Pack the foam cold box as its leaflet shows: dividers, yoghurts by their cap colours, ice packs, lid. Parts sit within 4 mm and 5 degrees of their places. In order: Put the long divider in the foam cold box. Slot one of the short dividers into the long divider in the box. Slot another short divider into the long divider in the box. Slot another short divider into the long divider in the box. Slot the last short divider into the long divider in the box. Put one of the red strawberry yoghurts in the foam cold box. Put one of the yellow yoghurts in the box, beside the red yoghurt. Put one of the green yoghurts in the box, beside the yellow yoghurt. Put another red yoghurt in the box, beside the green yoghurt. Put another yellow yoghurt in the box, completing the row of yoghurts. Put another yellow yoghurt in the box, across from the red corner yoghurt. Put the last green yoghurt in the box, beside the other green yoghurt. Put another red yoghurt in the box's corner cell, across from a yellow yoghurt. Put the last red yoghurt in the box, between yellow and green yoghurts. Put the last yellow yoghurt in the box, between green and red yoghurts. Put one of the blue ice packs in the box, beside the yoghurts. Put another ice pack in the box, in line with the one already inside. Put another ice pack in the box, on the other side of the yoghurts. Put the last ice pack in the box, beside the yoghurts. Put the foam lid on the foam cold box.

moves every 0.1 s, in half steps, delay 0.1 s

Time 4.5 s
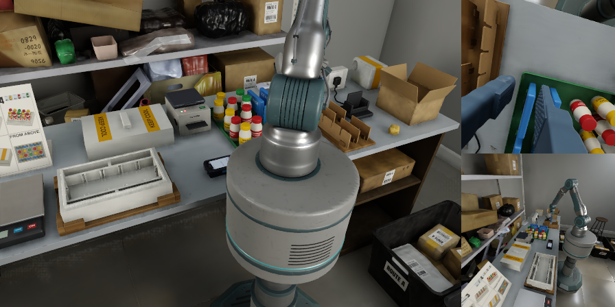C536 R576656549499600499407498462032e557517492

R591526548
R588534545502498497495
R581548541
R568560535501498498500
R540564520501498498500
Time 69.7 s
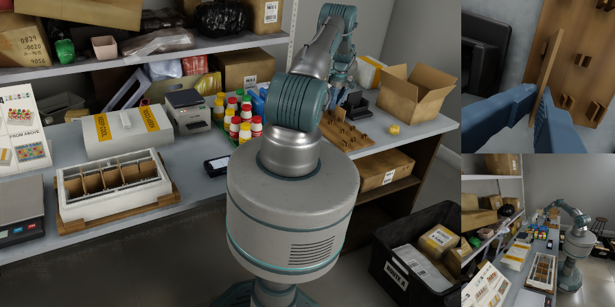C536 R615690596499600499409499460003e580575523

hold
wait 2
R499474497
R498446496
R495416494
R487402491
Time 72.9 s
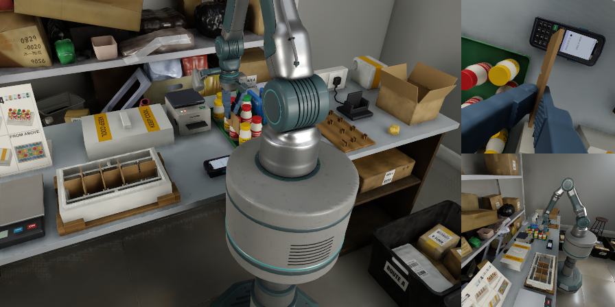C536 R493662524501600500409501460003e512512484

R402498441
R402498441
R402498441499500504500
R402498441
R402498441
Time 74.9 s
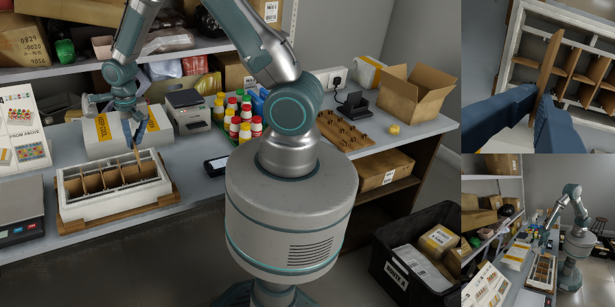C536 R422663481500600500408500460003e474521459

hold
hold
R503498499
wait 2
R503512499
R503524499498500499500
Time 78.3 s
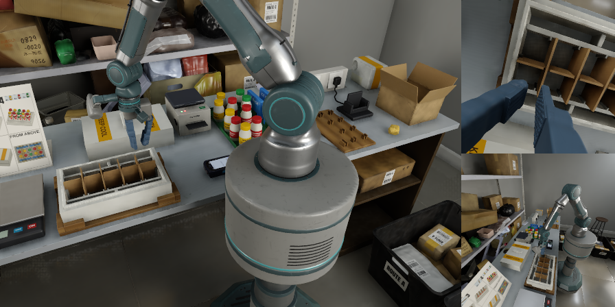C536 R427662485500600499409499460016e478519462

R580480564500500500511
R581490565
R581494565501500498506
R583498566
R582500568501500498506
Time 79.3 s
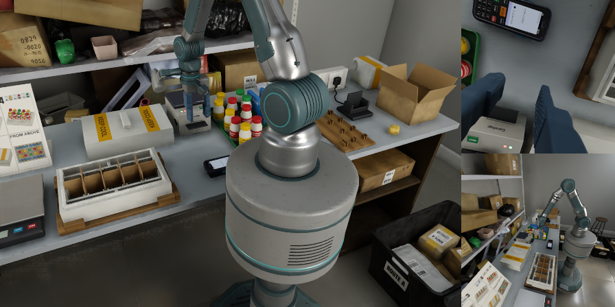C536 R470659521499600499408499460048e502514481

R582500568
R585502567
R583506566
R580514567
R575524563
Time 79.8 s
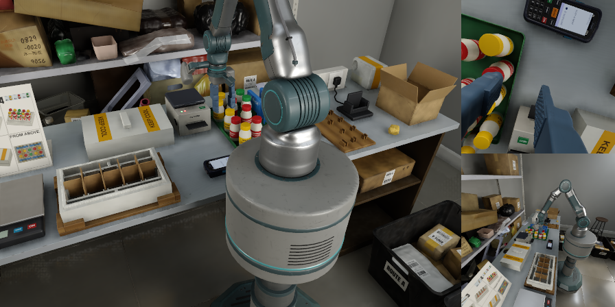C536 R492661539500600498408499460048e513517491

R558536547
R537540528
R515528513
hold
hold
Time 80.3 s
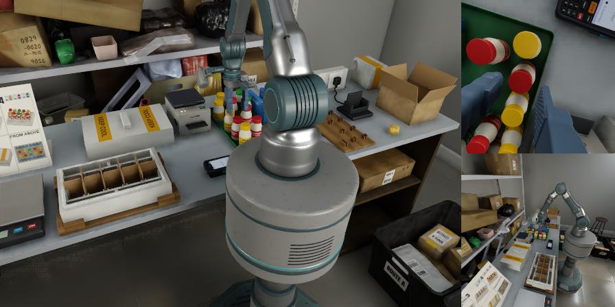C536 R501669547500600499408499460048e516522499

hold
hold
hold
R512498501500484500500
R522498503500468500500
R525498505500462500500
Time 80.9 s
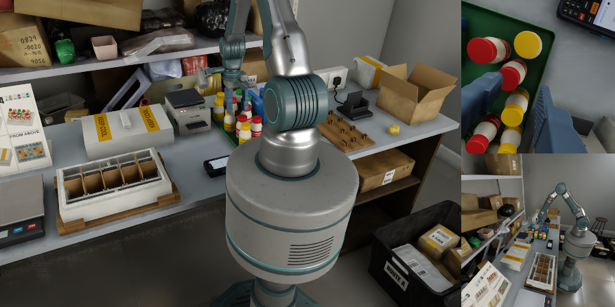C536 R502669547500600499412500453048e517522500

R525498505500462500500
R525498505500462500500
R524498504500464500500
R516498501500478500500
hold
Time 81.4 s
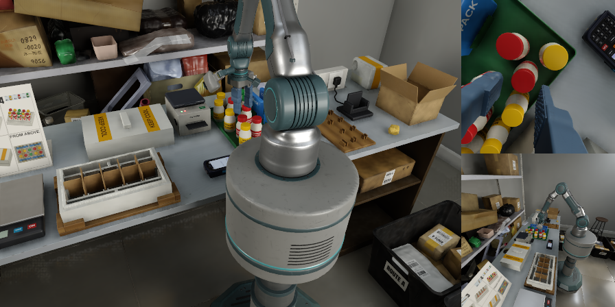C536 R508669549500600499433499426048e520522501

hold
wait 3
R499498497
hold
hold
R499496497
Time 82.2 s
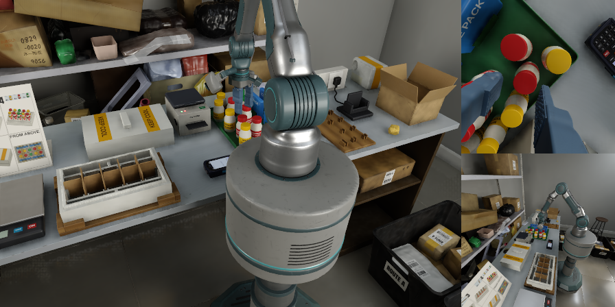C536 R508669548500600499434499425048e520522501

hold
R499500497
R501512498
R501524498
R501534498
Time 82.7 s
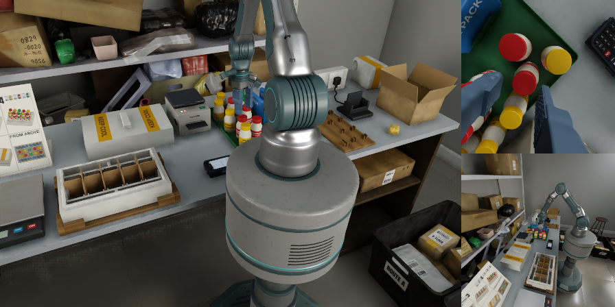C536 R508672548500600499434499425048e520524502

R500540500
R500538500
R501528498502500501485
R503512499
R504502501
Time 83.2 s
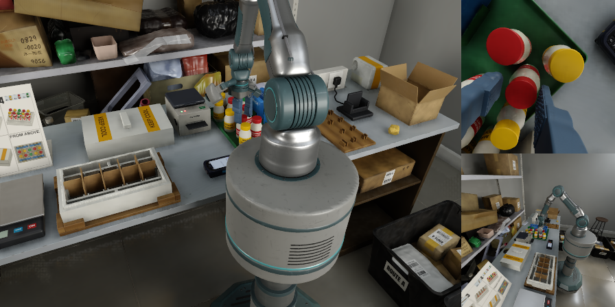C536 R509680548500600499434499425044e519530508

hold
R500498500500500500492
hold
hold
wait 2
R501476498
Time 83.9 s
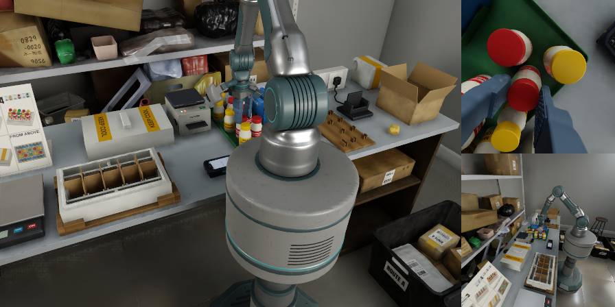C536 R509680549500600499434499425038e519530508

R501452498
R499424497
R493406493
R476402481500502500500
R458412469500504500500
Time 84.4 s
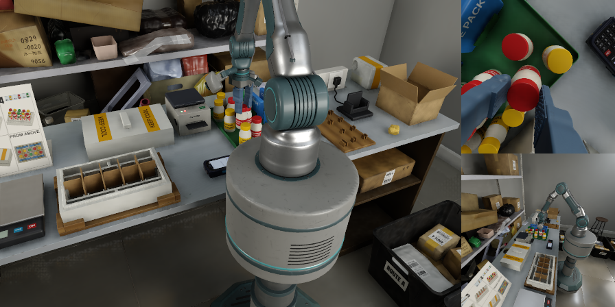C536 R508663548500600500433499425038e521517495

R437434457498506499500
R421456446498508499500
R412476440500508500500
R411488439499506502500
R411496439499508502500
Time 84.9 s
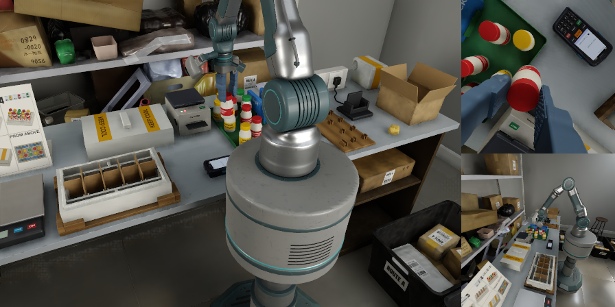C536 R488650536501600500429501430038e513511481

R412498440499508502500
R411498439501508503500
R411498439501508503500
R411498439499510502500
R411498439499510502500
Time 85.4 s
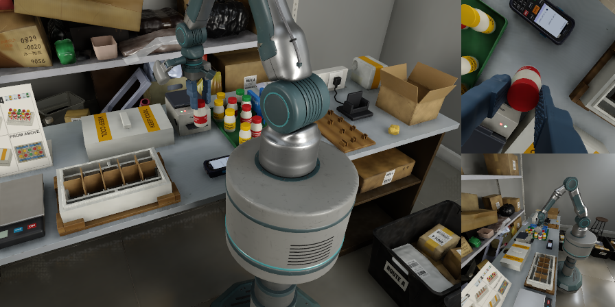C536 R464650520501600500424501436038e501511474

R411500439498508503500
R411498439498508503500
R412498440499510502500
R412498440501510503500
R411498439501510503500
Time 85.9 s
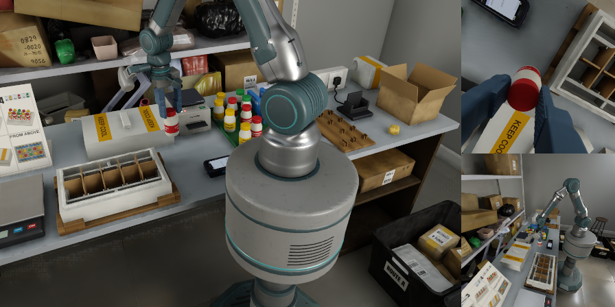C536 R440650504501600499418501443038e489514466

R411496439499510502500
R411498439499508502500
R412498440499508502500
R412498440499508502500
R412496440499508502500
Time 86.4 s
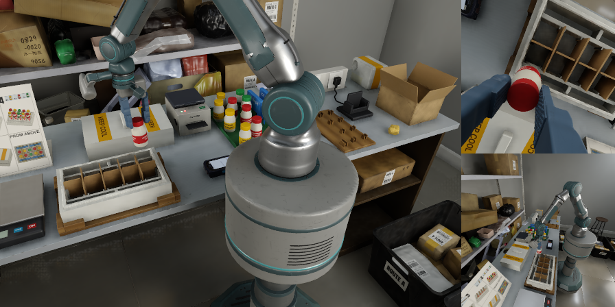C536 R415650488501600500413501450038e476520459

R414496439501508503500
R414498439501508503500
R412498440499508502500
R412498440499508502500
R412498440499506502500
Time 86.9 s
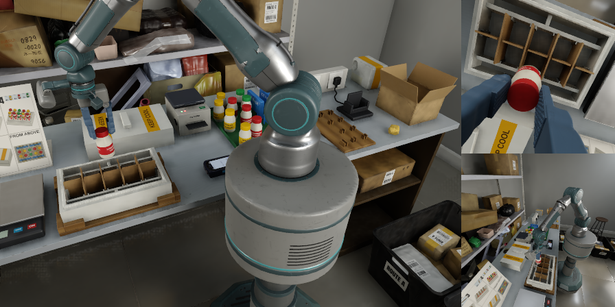C536 R391651472501600499410501457038e463529452

R415498440501506503500
R428502449
R445504460
R471502478
hold
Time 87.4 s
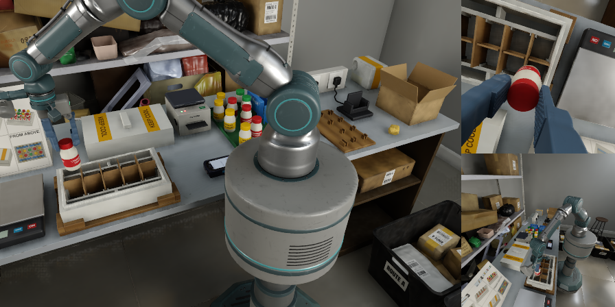C536 R372652459501600500408500460038e454540446

R503496499499500502500
hold
R502500501
R503514499
R503528499
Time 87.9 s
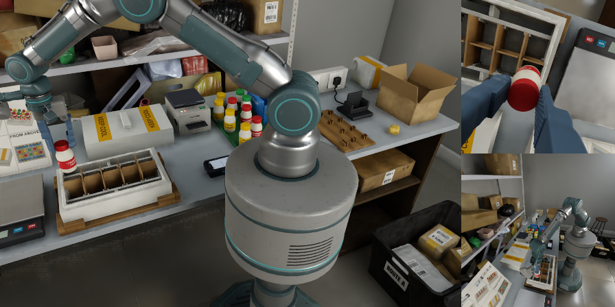C536 R371653459500600499408500460038e453541447

R503536499501500503500
R503538499
R503542499
R503548499
R503546499
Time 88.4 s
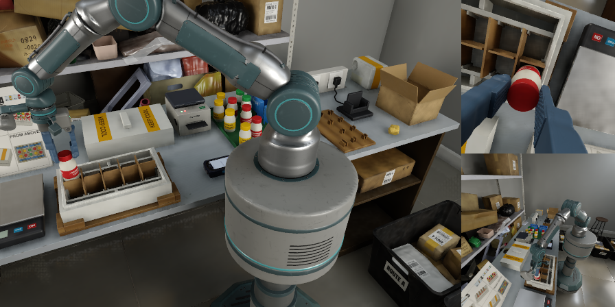C536 R371664459499600499408499460038e450546447

R501540498500500500500
R504528498
R502518497500500500510
R501508498500500500508
hold
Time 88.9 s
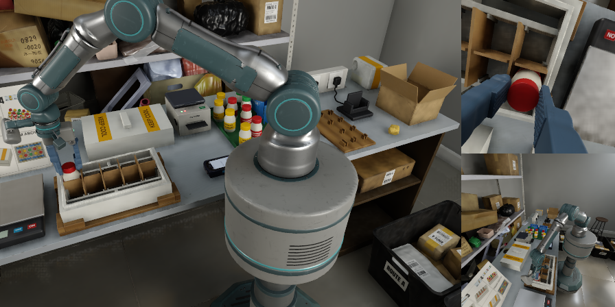C536 R371674459499600499408499460044e447551448

R501496498
hold
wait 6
R504496501
hold
hold
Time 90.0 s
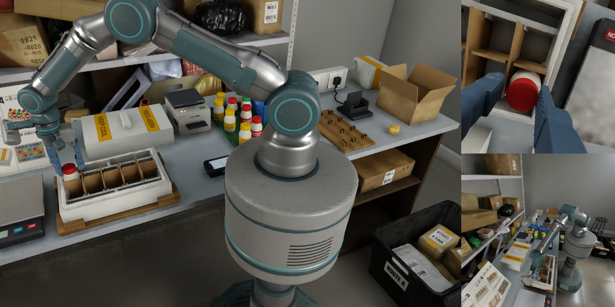C536 R371674459499600499408499460046e447551448

hold
R504470498
R506440499
R514414505
R530410513500502500500
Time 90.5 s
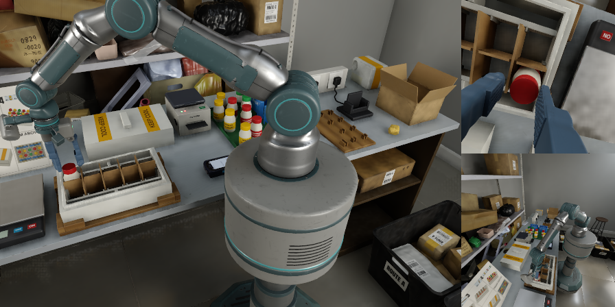C536 R372666459499600499408499460046e451544447

R558430532500508500500
R584460547500514500500
R595482555499518497500
R598490555499520497500
R598496555501520498500
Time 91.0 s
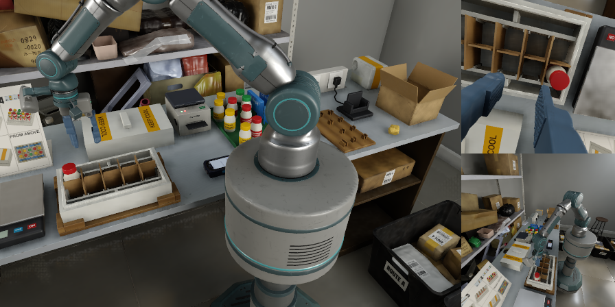C536 R390653470499600499405499470046e466527453

R600498556501520498500
R600498556499522497500
R600498556499524497503
R600498556501524498500
R600498556501524498500
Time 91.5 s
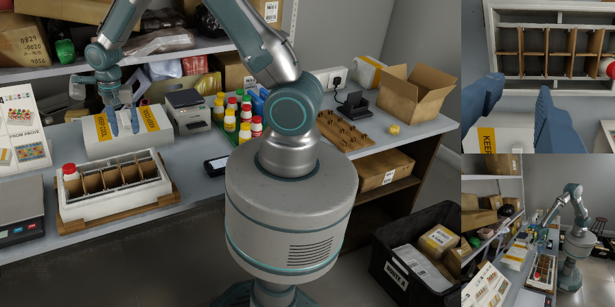C536 R417653486499600499400499491046e479518460

R600498556501524498500
R597498556501524498500
R598498555501524498500
R600498556499524497500
R599498558499524497500
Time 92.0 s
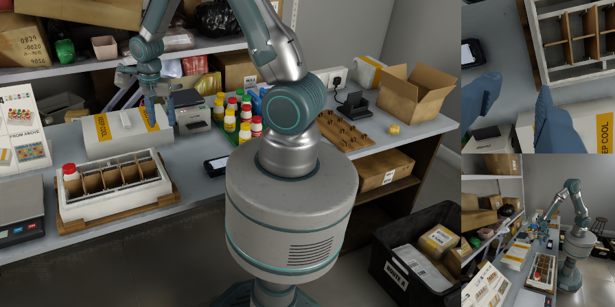C536 R446653502499600498401499515049e493512467

R599498558502524497500
R599498558502522497500
R600498556501522498500
R599498558501522498500
R599498558502522497500
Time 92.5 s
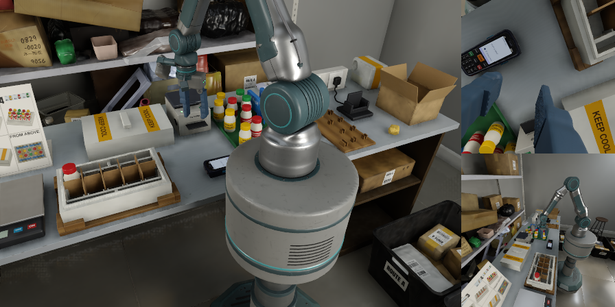C536 R469653516499600498406500534049e506510475

R599498558502520497500
R599502558501518498500
R599508558501516498500
R597516556501514498500
R590534552502510497500
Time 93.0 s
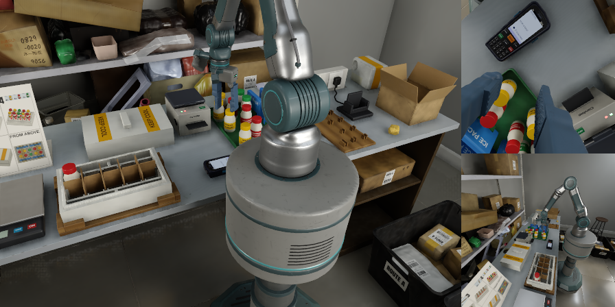C536 R495654531499600499413500550049e518511483

R581552545
R553562532
R528558516501498498500
R508536506
hold
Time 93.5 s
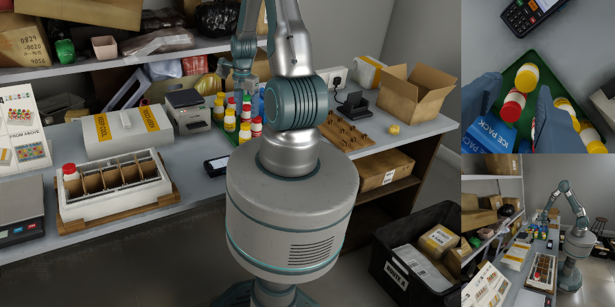C536 R510668540500600499415501552049e521519497

R500498500
hold
hold
hold
R498498499
hold
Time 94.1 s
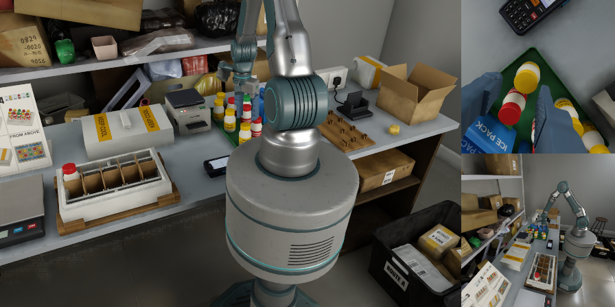C536 R510669540500600499415501552049e521519497

R498498499
hold
hold
hold
R501512498
R501526498
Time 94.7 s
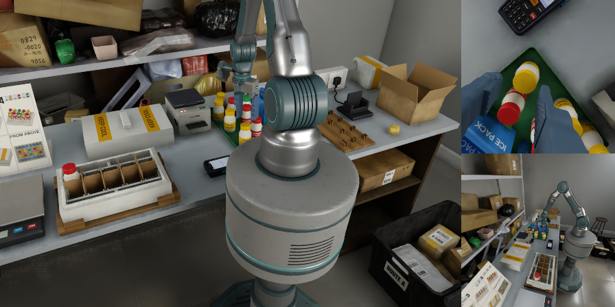C536 R510670540500600499415501552049e520520498

R501538498
R501540498
R499536497
R499528497500500500484
R503514495
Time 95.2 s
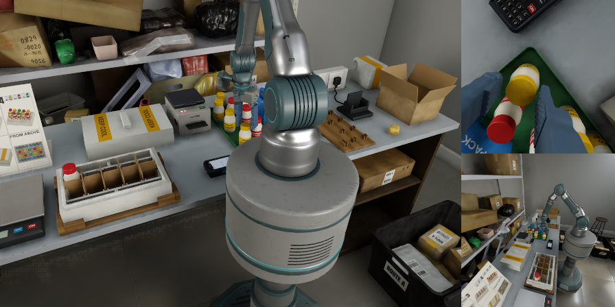C536 R510680540500600499415501552049e519527505

R505504496
R505498496
hold
hold
R499498497500500500492
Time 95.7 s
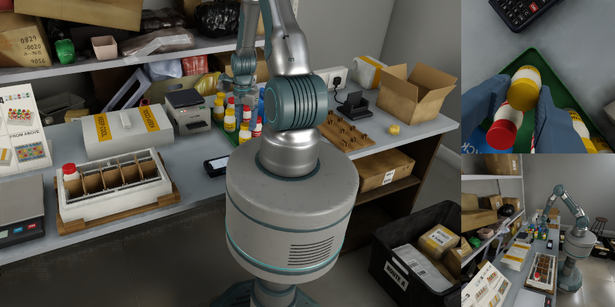C536 R510680540500600499415501552038e519527505

hold
hold
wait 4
R502474497
R501448496
R499418497
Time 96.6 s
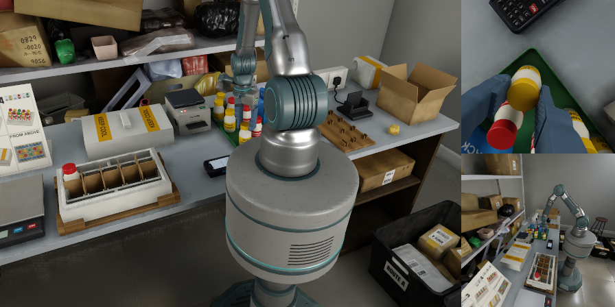C536 R511677539500600499415501552038e520523501

R496400495
R483390489
R466396479500500500500
R445414467
R427432458
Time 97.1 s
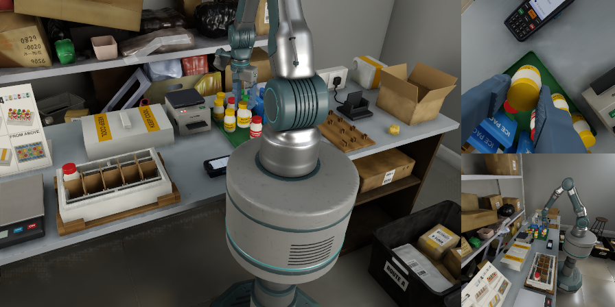C536 R505651536500600500415500552038e521508481

R413456450
R405478445
R401492442
R401496442
R400498444
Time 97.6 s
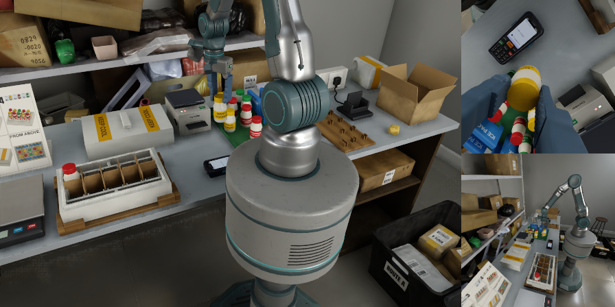C536 R481644523501600500415501552038e512506470

R400498444
R401498442
R402498441
R401498442
R403498444501500503500
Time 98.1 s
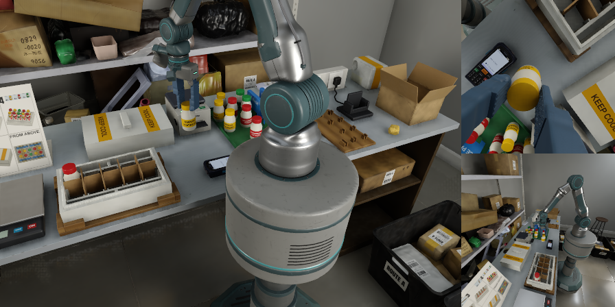C536 R454643508501600500415501552038e500508465

R403500444
R403498444
R403498444
R401498442
R401498442
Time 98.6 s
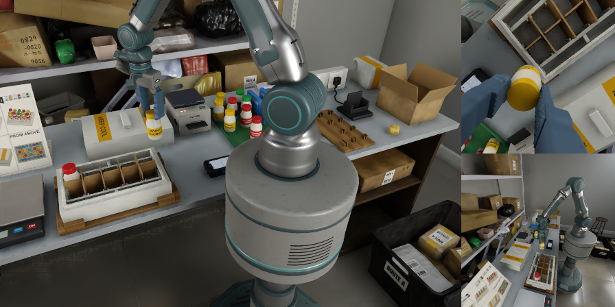C536 R428644493501600501415501552038e486513460

R403498444
R403498444
R403500444
R403502444
R406504446
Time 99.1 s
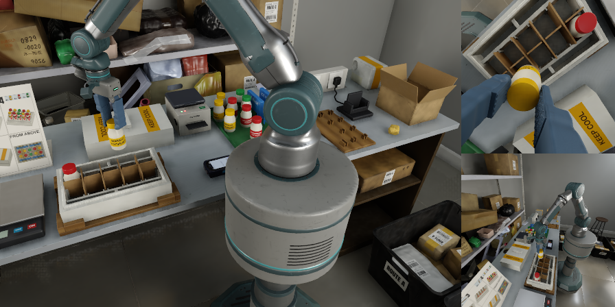C536 R401644479501600501415501552038e471522454

R421508453499500504500
R440514464
R469508479
hold
R503496499
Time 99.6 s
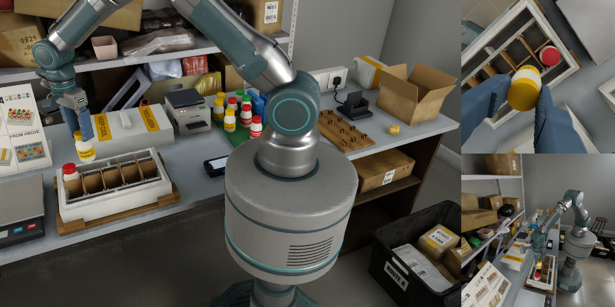C536 R384647469500600500415500552038e463529451

hold
hold
hold
hold
hold
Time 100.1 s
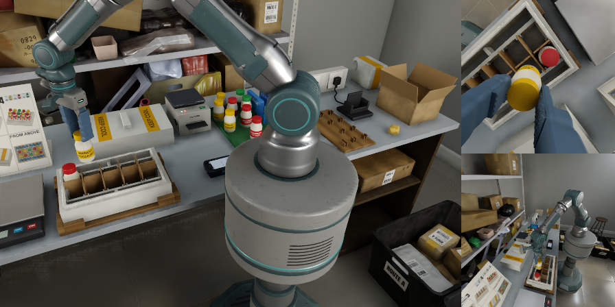C536 R385647469499600500415499552038e463529451

hold
R503522499
R503548499
R503556499
R503548499502500501500
R504546498
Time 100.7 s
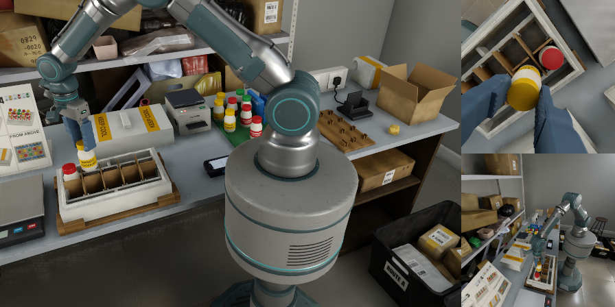C536 R385658470499600501415499552038e459534452

R504552498
R501554498
R501552498
R503538499
R503524499500500500510
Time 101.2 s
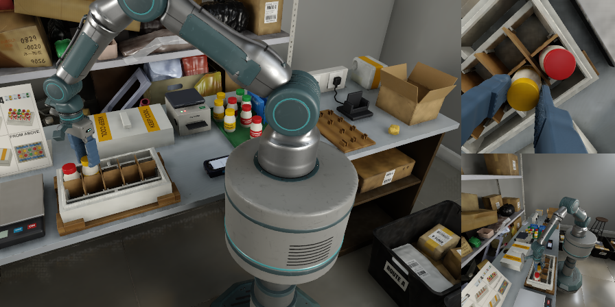C536 R385672470499600501415499552038e454542453

R503510499500500500507
R500500500
hold
hold
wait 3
R504468498
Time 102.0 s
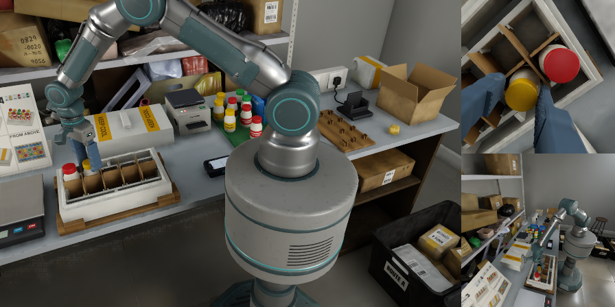C536 R385674470499600501415499552045e453543453

R504438501
R512414508
R525410520
R549430545500504500500
R569460569500508500500
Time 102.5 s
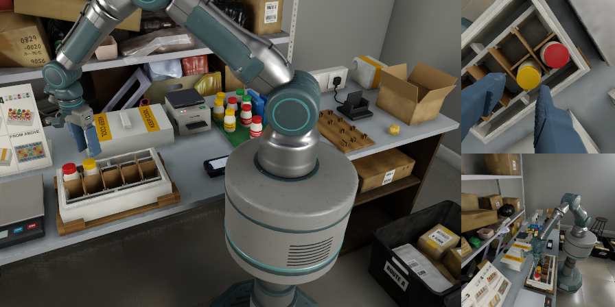C536 R388656473499600501415498552045e463530454

R580482578498510499500
R581490580498510499503
R581496580501512498503
R581496580501512498500
R581498580501512498500
